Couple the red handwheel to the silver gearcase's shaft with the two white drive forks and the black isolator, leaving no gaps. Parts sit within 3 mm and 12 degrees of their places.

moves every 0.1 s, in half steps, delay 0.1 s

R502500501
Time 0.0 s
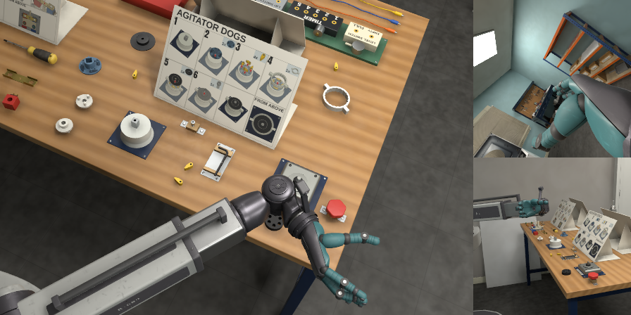C559 R574733331594485470470502405093t515490622i521603619m504605623r487605619l472601598e515746360

Rm500499500
Ri498500500m500485501r500493502l500498501
Ri496500500m500461494r500464501l501481507
Ri495500500m501442477r501442485l504457503
Rm502449466r503439464l509440482
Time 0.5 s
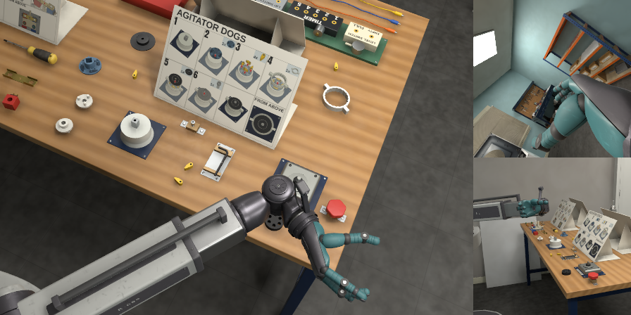C559 R574733331594485470470502405086t515490622i518603619m504578622r487583623l472591603e515746359

Rm502470470r504461462l509451468
Rr503484472l507474470
Rm501497493r501497489l503492483
Rm500499498r500499495
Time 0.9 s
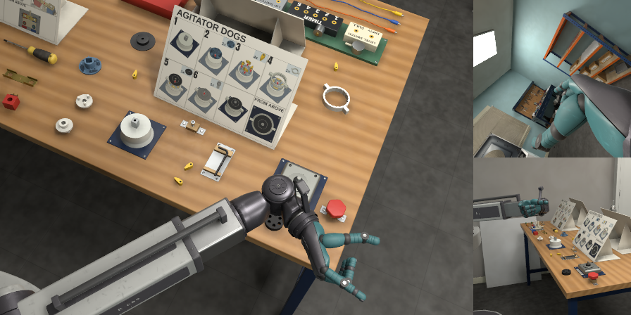C559 R574733331594485470470502405065t515490622i516603619m506537588r491532582l481533575e515746359

R500504516500496503500t500504500i499497501r500499497
R500508537501492508500t500508500i499494502
R498514564500484513500t500510500i499491503
R494520587499478517500t500511500i500490503
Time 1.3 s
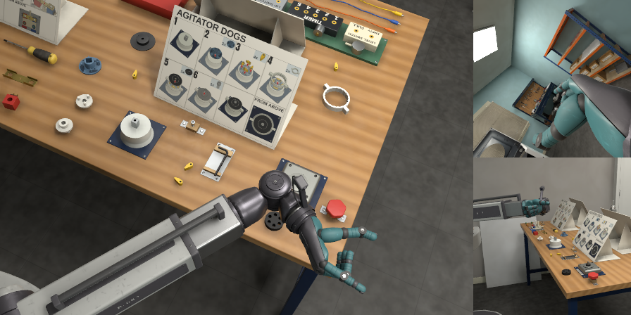C559 R574734336596488474474502404057t515496622i515599620m506536587r491532579l482532571e513745362

R491524600499474520500t500511500i500489502
R487524605499474520500t500504500i500497501m500500499r500500498l501500499
R482526605499472520500t500508500i500493501m500499497r500499496l501500497
R479526605496472520500t500499500i500499500m501500500r500500499l500501500
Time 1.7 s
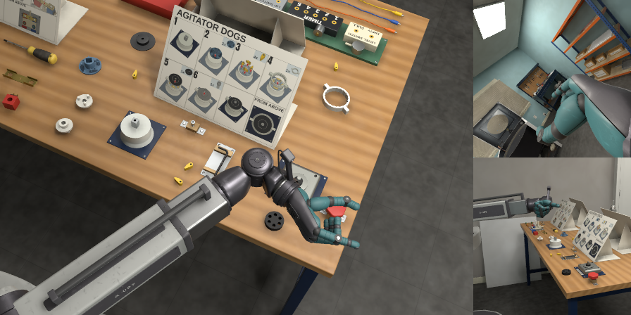C559 R571739358600502491491498400042t515506622i515589622m506536587r491532578l482532570e506745372

R475524604494472519500t500501500i500498500m500500501
R471524602496472517500t500501500i500497500
R466524599496470517500t500501500i500499500
R463524600496470517500i500501500l501500501
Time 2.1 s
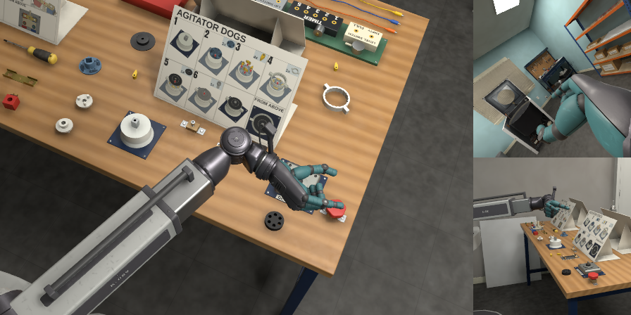C559 R565745381598515511512495401038t515508622i515585622m506536587r491532578l481533570e496745383

R458524598494472516500i500501500
R454524597493472515500i500501500
R451526595494470513500
R449524591494470513500
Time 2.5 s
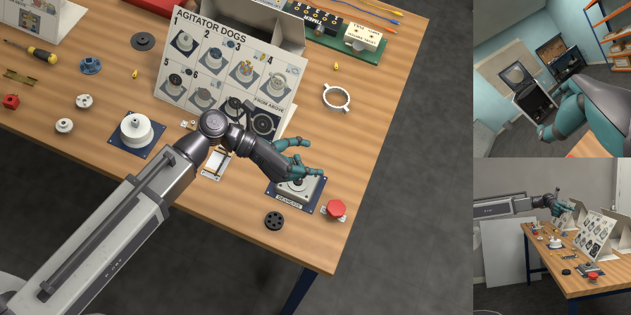C559 R555751402592526530532493406038t515508622i515587622m506536587r491532578l482532570e486745392

R445524590494470513500
R441524589494470513500
R438524586492472512500
R436522585492472509500
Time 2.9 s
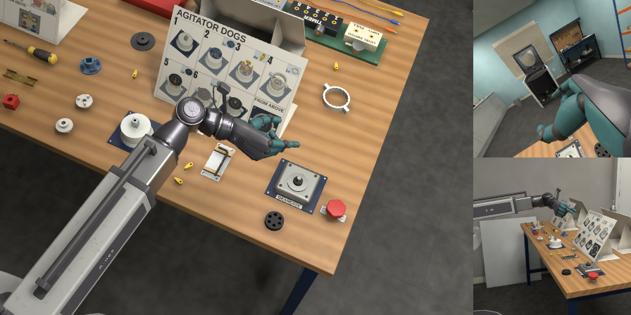C559 R542756422581536546552493415039t515508622i515587622m506536587r491532578l482532570e475746399

R433524582494470510500
R430524577494470510500
R427524574494470508500
R425524573494470508500
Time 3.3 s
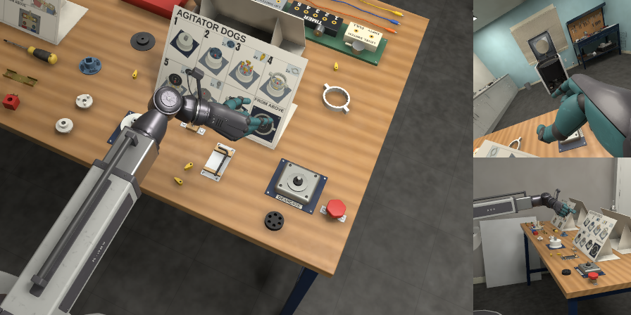C559 R526761440567544559569493428039t515508622i515587622m506536587r491532578l482532570e464747405

R422524570494472508500
R419524568494472508500
R417526564494470508500
R417526561493470505500
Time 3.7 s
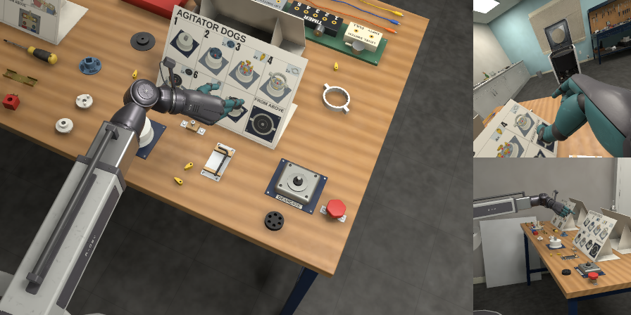C559 R508767455552550569582493443039t515508622i515587622m506536587r491532578l482532570e452748410

R414528558493472505500
R412528557495472506500
R412528551495472506500
R410528547493472505500
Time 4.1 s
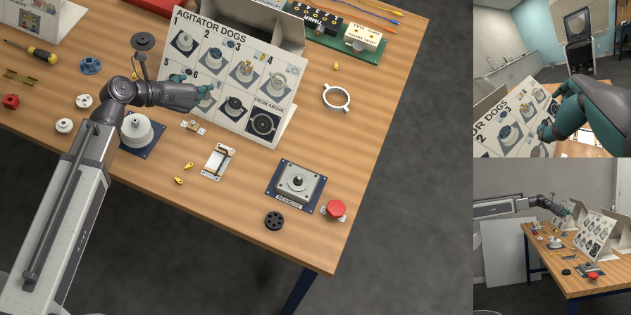C559 R488773468535555576592494461039t515508622i515587622m506536587r491532578l482532570e441751413

R407530545495470503500
R406532543495472503500
R405534538496472505500
R406536533496472505500
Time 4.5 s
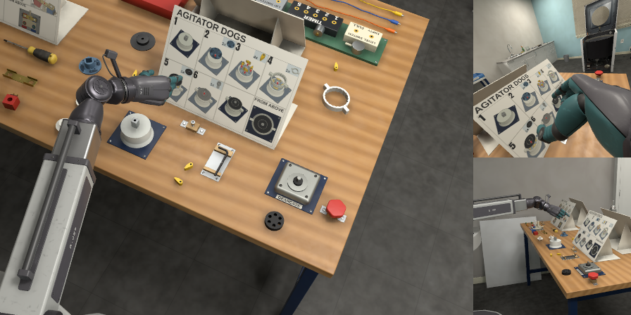C559 R466780477519559579598495481039t515508622i515587622m506536587r491532578l482532570e429755415

R406538530495472503500
R406540528496474502500
R404546523497474503500
R405550519497474503500
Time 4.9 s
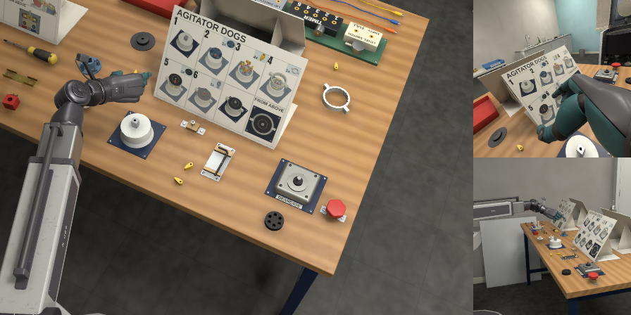C559 R445788483503561579600496500039t515508622i515587622m506536587r491532578l482532570e418760416

R409556515496474502500
R414562511496476502500
R420572505497478503500
R428580499497480503500
